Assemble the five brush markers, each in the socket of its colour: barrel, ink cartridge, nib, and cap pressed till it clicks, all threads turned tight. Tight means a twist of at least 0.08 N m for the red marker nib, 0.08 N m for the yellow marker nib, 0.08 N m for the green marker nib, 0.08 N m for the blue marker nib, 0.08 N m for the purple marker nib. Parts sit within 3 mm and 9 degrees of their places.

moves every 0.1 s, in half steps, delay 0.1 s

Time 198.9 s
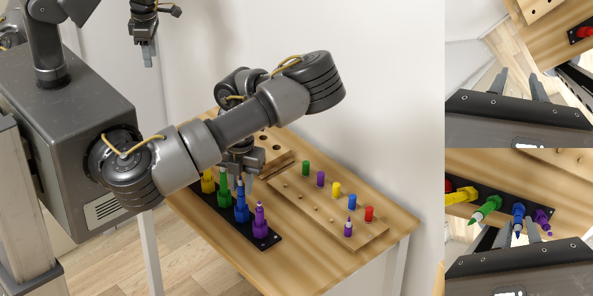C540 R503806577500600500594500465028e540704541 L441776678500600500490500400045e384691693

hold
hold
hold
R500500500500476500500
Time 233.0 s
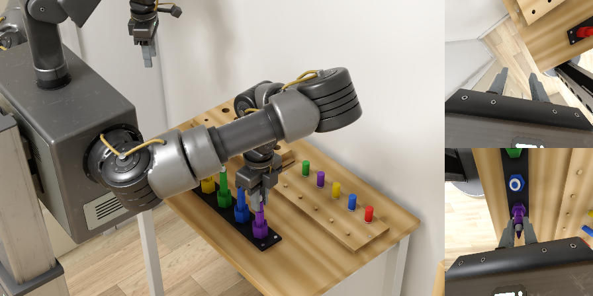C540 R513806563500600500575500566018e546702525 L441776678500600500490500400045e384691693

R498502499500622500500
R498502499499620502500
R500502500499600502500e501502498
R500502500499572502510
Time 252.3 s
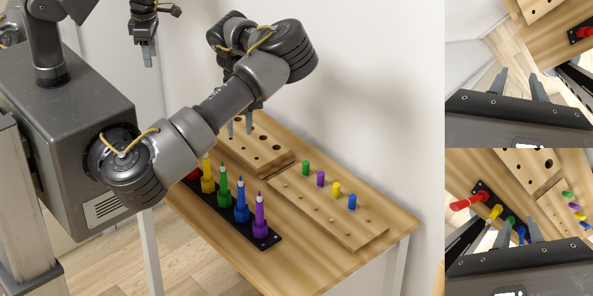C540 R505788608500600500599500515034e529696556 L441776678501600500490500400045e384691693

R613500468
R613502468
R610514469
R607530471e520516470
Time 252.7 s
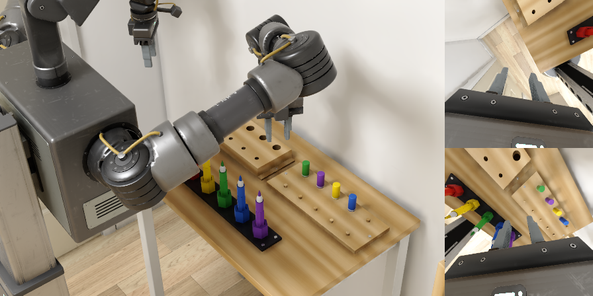C540 R529787602499600500599501515034e536696544 L441776678501600500490500400045e384691693

R598552473
R590568475499502497500
R582582477
R575586480
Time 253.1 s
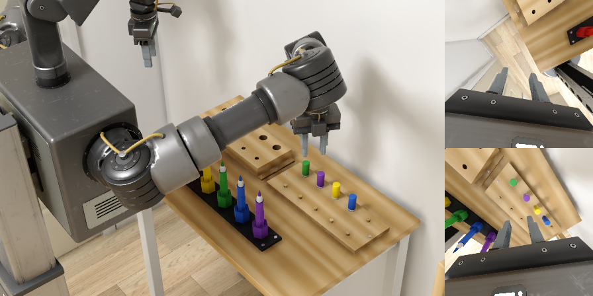C540 R549797596499600500599501515034e541702540 L441776678501600500490500400045e384691693

R556580485
R536566491
R515538498
R504514498e505522496
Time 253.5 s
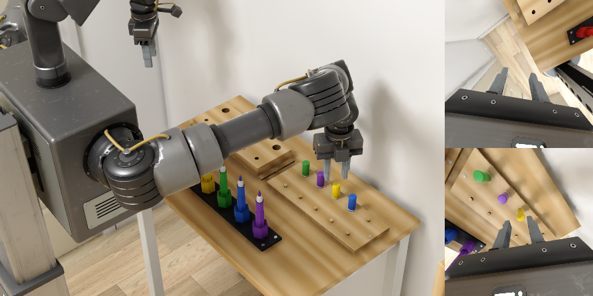C540 R562813593500600500599500515034e542715541 L442776678500600500490500400045e384691693

hold
hold
hold
hold
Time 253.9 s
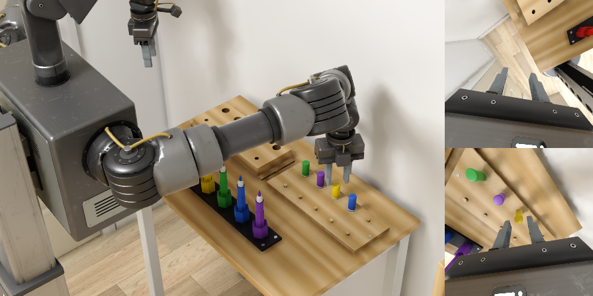C540 R562815592500600500599500515034e543718541 L441776678501600500490500400045e385690693

hold
hold
R499508502 Le498506496
R499518502
R499536502
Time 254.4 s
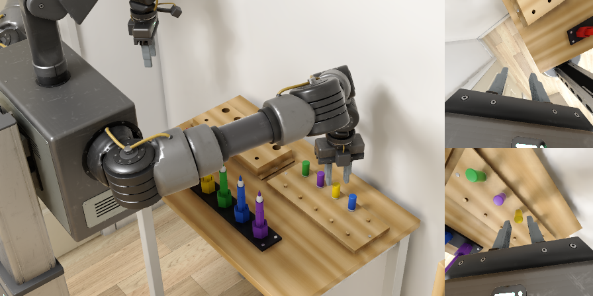C540 R562816593500600500599500515034e543718541 L441776678501600500490500400045e384691693

R501544503
R500544500
R500528500
hold
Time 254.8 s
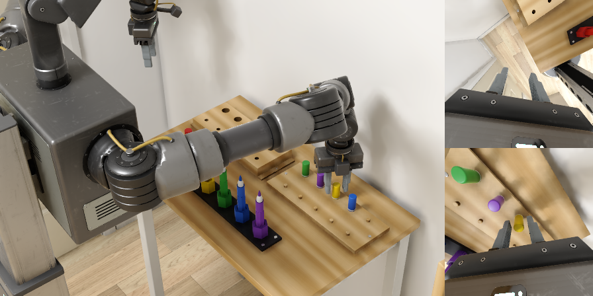C540 R562823593500600500599500515034e543724542 L441776678500600500490500400045e384691693

hold
R499500502
R500500500500500500476
hold
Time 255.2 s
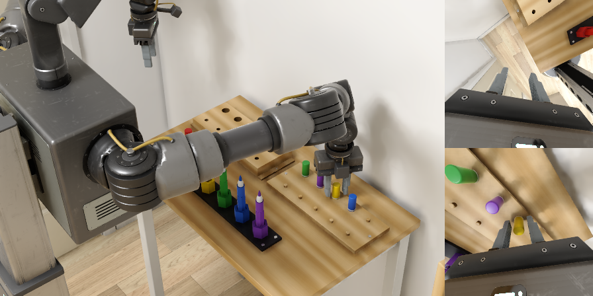C540 R562825593500600500599500515034e543725542 L441776678500600500490500400045e384691693

hold
hold
hold
hold
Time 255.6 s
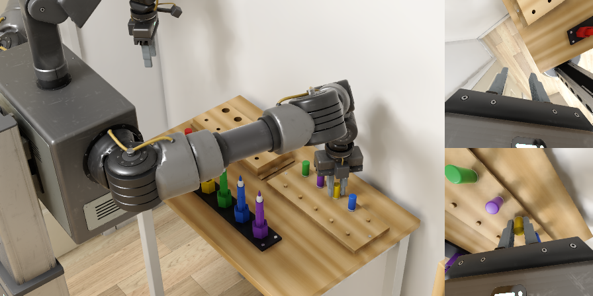C540 R562825593500600500599500515019e543726542 L441776678500600500490500400045e384691693

R500494500
R500484500
R497460501
R490428501
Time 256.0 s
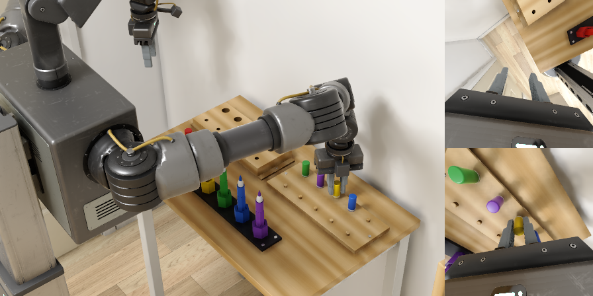C540 R562823593500600500599500515019e543725542 L441776678500600500490500400045e384691693

R475404503
R450400505e498426485
R431406509e493428489
R420410512e490436494
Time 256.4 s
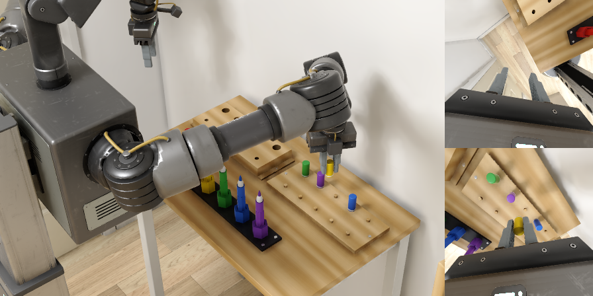C540 R555804594501600500599499515019e543713539 L441776678500600500490500400045e384691693

R413420512e487444499
R406428513e482446506
R397444515e475446518
R390470515e473460528
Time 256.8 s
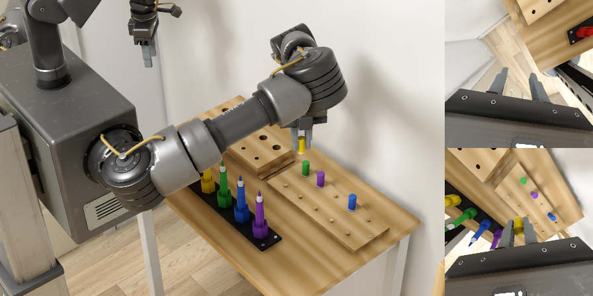C540 R537788597501600500599499515019e540700538 L441776678500600500490500400045e384691693

R383488515e474476535
R382498517e474492543
R385500516e473500549
R386502515e468500553
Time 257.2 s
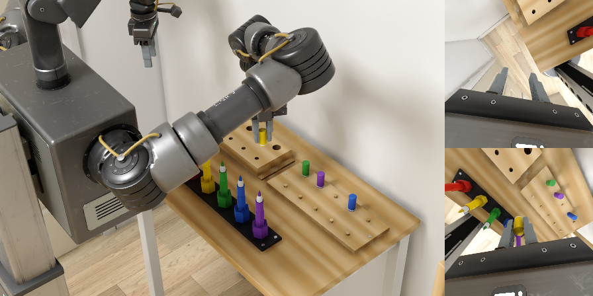C540 R513786600501600500599499515019e535694545 L441776678500600500490500400045e384691693

R385500516e460498558
R385500516e453498562
R397502515e457500556
R418504511
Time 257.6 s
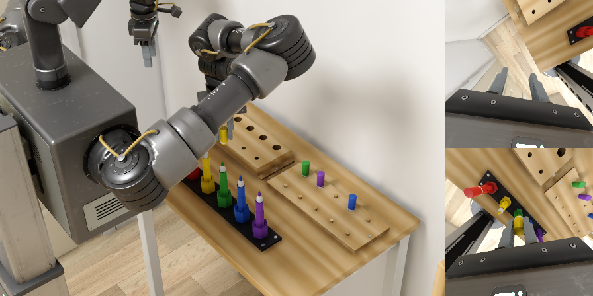C540 R490786603501600500599499515019e527694557 L441776678500600500490500400045e384691693

R446510507
R475516503
R493516500
R501508498502498501500
